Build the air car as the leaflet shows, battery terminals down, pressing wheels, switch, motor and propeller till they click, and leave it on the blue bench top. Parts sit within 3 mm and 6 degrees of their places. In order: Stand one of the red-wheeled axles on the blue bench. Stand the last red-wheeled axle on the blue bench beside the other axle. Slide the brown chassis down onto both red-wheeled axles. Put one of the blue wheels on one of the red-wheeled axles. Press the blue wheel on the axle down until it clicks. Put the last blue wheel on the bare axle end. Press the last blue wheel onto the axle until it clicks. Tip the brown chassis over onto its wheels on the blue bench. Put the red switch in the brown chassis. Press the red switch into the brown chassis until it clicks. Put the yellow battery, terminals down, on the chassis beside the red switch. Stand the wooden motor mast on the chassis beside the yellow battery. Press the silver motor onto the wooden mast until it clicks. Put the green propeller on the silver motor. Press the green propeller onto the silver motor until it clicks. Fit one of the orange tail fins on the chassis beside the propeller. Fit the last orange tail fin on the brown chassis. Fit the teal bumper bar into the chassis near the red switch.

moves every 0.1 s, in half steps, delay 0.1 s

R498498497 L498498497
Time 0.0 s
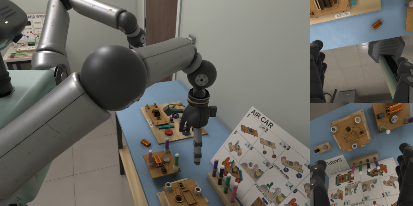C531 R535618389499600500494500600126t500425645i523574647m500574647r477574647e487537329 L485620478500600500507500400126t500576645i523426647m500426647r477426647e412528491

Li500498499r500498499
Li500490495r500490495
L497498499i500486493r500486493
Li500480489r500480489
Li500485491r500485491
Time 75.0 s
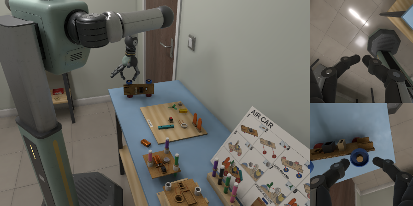C531 R466651576490600500401490494040t500470645i523603629m500527647r477602629e512550522 L362587623500600499580500440003t500511645i523399631m500491646r477399631e305494578

Rt500506500m500495500
Rt500506500m500495500
Rt500506500m500495500
Rt500506500m500495500
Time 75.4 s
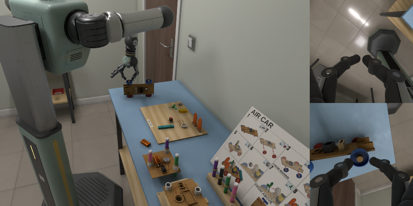C531 R466651576490600500401490494027t500477645i523603629m500522647r477602629e512550522 L362587623500600499580500440003t500511645i523399631m500491646r477399631e305494578

Rt500506500m500495500
Rt500506500m500495500
Rt500506500m500495500
Rt500506500m500495500
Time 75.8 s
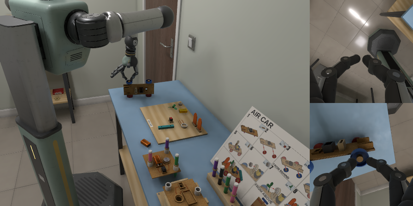C531 R466651576490600500401490494015t500483645i523603629m500516647r477602629e512550522 L362587623500600499580500440003t500511645i523399631m500491646r477399631e305494578

Rt500506500m500494500
Rt500506500m500494500
Rt500506500m500494500
Rt500503499m500497499
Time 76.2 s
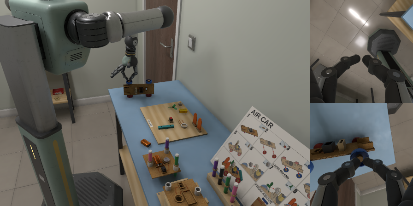C531 R466651576490600500401490494002t500490645i523603629m500510647r477602629e512550522 L362587623500600499580500440003t500511645i523399631m500491646r477399631e305494578

R501502497t500511495i500497502m500484492r500498502
R501506497t500524486i500494505m500466477r500494505
R501510497t500528482i500494505m500460470
R501514497t500521487i500494505m500468479r500494505
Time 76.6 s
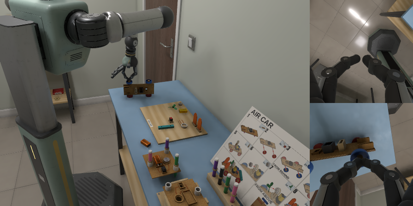C531 R466652576490600500401490494000t500494644i523600631m500506646r477600631e512551522 L362587623500600499580500440003t500511645i523399631m500491646r477399631e305494578

R500516496t500514492i500494505m500477487r500494505
R500518496t500507496i500493505m500486493r500493505
R500524496t500499499i500493504m500495498r500493505
R498528497t500513493i500493504m500476486r500494504
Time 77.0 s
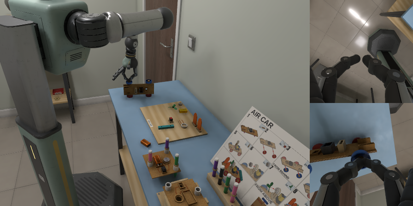C531 R466653576491600500401491494000t500496643i523593637m500507646r477593637e512552522 L362587622500600500580500440003t500511645i523399631m500491646r477399631e305493578

R500526496t500526482i500493504m500458467
R500526496t500533475i500493504m500451454
R500522496t500532476i500493504
R500514496m500451456
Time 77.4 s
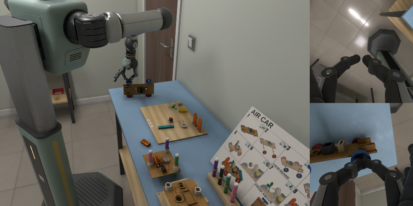C531 R466654576491600500401491494000t500497641i523584642m500506644r477587641e512552522 L362587622500600500580500440003t500511645i523399631m500491646r477399631e305494578

R500506496t500492504i500521486m500503503r500515488
R500498496t500496504m500500503
R500496496m500498502
Rt500500502m500496500
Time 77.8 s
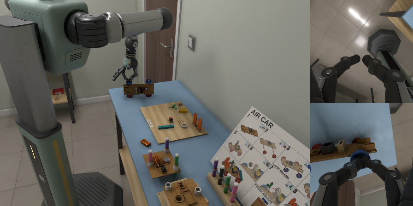C531 R466654576490600500401490494000t500494643i523596635m500508647r477597634e512552522 L362587623500600499580500440003t500511645i523399631m500491646r477399631e305494578

Rt500509496i500499500m500479489r500500501
Rt500523485i500496503m500459470r500496504
Rt500534473i500494505m500449449r500494505
Rt500532476i500494505m500451454r500494505
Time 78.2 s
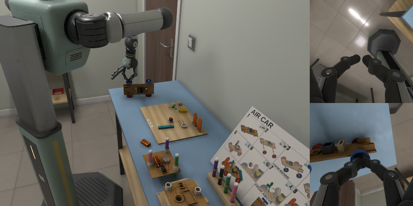C531 R466653576491600500401491494000t500495643i523600631m500506647r477601631e512552522 L362587623500600499580500440003t500511645i523399631m500491646r477399631e305494578

Rt500530478i500494505m500452456r500494505
Ri500494504m500451454r500494504
Rt500522485i500498502m500459466r500497502
R501496497t500496498i500504497m500489490r500504497
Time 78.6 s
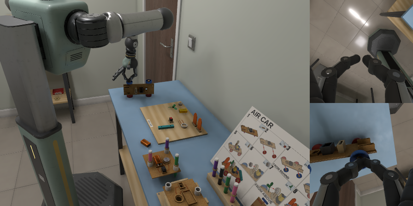C531 R466654576490600500401490494000t500497642i523593637m500506646r477593637e512552522 L362587623500600499580500440003t500511645i523399631m500491646r477399631e305494578

R501494497t500470503i500510492m500524500r500510492
R501490497t500467503i500508493m500533501r500509492
R501484497t500470503i500508493r500504496
R501474497i500504496r500503498
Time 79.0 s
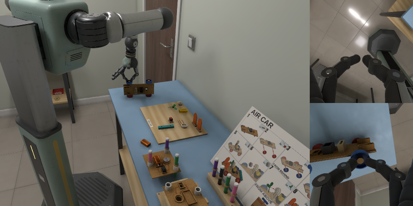C531 R466653576491600500401491494027t500477644i523598634m500521646r477599633e512552522 L362587623500600499580500440003t500511645i523399631m500491646r477399631e305494578

R508470489514500501500i500504496r500502498
R521474479533500502500i500504496r500504496
R533482468549498502500i500504496r500503497
R544492460562498505500
